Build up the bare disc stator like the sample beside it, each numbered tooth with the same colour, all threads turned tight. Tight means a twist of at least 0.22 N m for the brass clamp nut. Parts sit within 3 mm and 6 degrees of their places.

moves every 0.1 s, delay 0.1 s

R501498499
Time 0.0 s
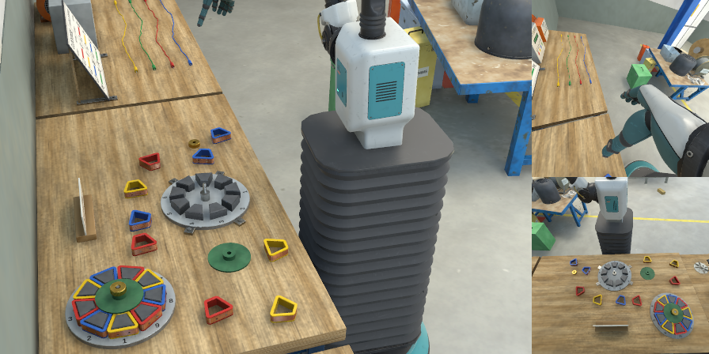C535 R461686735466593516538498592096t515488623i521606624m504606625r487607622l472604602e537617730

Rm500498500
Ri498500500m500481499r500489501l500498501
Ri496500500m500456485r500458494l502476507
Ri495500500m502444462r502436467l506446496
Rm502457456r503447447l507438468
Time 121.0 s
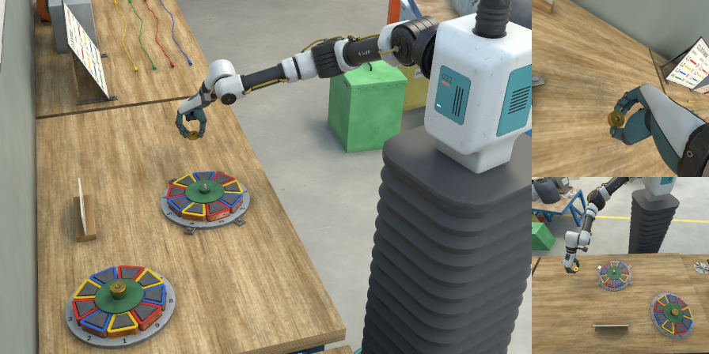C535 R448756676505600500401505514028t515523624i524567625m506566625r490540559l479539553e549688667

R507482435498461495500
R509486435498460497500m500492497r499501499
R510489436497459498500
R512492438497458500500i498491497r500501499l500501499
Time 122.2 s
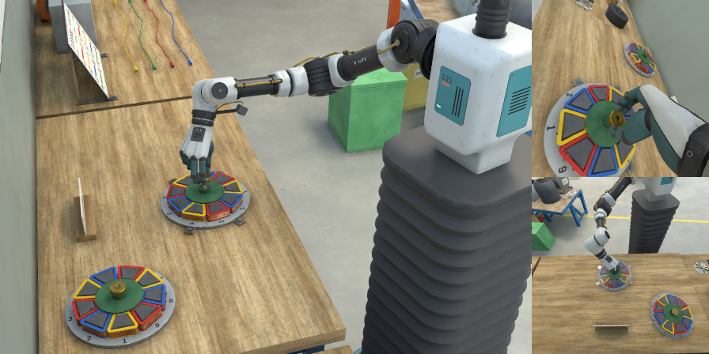C535 R460754615500600500474500404028t515524624i523567625m506566625r489542556l478542551e542700654

hold
R501497500500500500500
hold
hold
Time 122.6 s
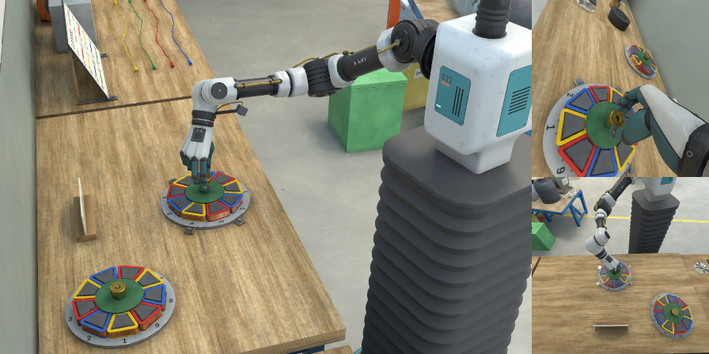C535 R460753616500600500474500403028t515524624i523567625m506566625r489542556l478542551e542700654

hold
Rt500517496r500501500
R502499500
hold
R501499500
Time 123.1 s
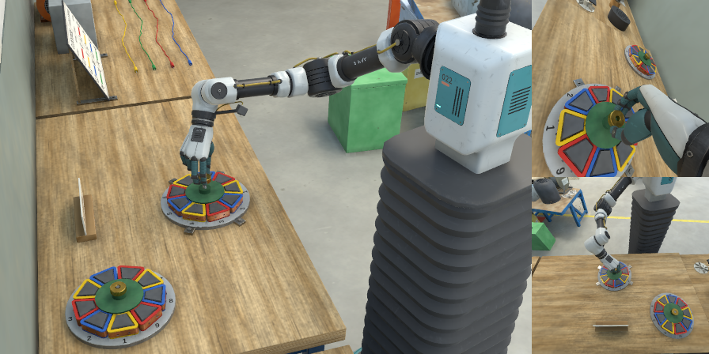C535 R461754616500600500474500403028t514524624i523567625m506566625r490543556l478542551e542700654

hold
hold
hold
R501499499
R500500499
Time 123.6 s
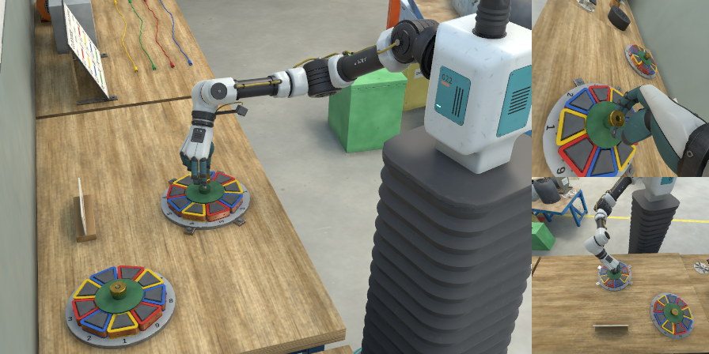C535 R460754616500600500474500403028t514524624i523567625m506566625r490543556l478542551e542700654

R500502499
R501503499
R501504499
R501503499
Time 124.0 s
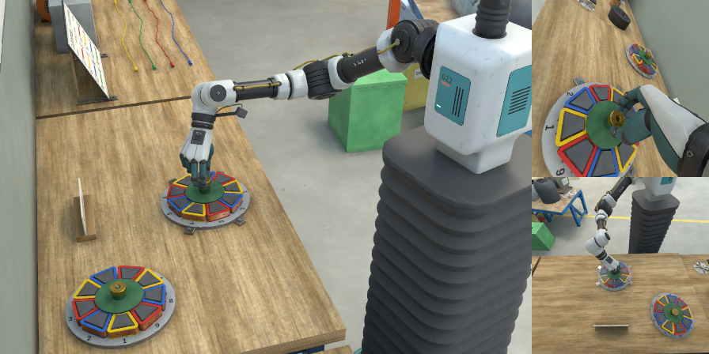C535 R460755615500600500474500403028t514524624i523567625m506566625r490543556l478542551e542701653

R501503499
R501503499
R501504499
R502504500
